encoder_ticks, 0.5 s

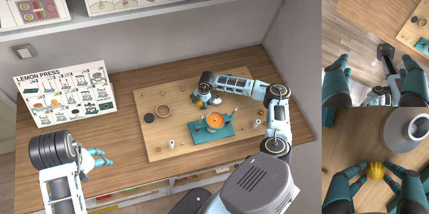R joints 63 66 -79 90 -101 77 24, 477 -379 887, 0 0 -100, -100 -1 0, 36, tips 19 -26 131, 19 27 131, -19 27 131, -19 -28 131. L joints 160 35 -129 73 -42 115 -61, 412 261 1386, 0 0 -100, 0 -100 0, 112, tips 19 66 131, 19 -66 131, -19 -66 131, -19 66 131. Torso joints 753. Base. Camera 173 210 2047, 33 -32 -89, -69 -72 0
2767,2796,1151,3072,896,2922,2319,36,19,-26,131,19,27,131,-19,27,131,-19,-28,131,3870,2445,584,2874,1573,3360,1357,112,19,66,131,19,-66,131,-19,-66,131,-19,66,131,753,0,0,2048

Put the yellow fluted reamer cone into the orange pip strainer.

2767,2796,1151,3072,896,2922,2319,21,19,-18,131,19,18,131,-19,18,131,-19,-20,131,3869,2445,584,2874,1573,3360,1356,112,19,66,131,19,-66,131,-19,-66,131,-19,66,131,753,0,0,2048
